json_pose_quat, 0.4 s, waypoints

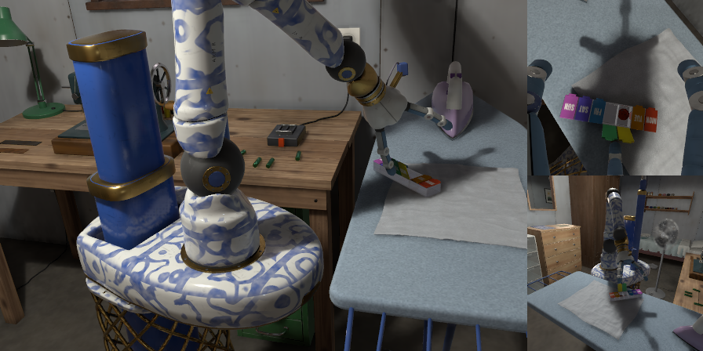R 260 390 979, 26 60 -76, 76 -62 -22, 142, tips 0 -82 147, 71 41 147, -71 41 147. Camera 666 -634 1416, -56 71 -43, 81 58 -8
{"arm": {"position": [0.260, 0.390, 0.979], "rotation": [0.237, -0.862, -0.369, -0.254], "gripper": 0.142, "thumb": [0.000, -0.082, 0.147], "index": [0.071, 0.041, 0.147], "middle": [-0.071, 0.041, 0.147]}}

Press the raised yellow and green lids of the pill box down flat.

{"arm": {"position": [0.269, 0.410, 0.992], "rotation": [0.236, -0.862, -0.369, -0.254], "index": [0.070, 0.040, 0.147], "middle": [-0.070, 0.041, 0.147]}}
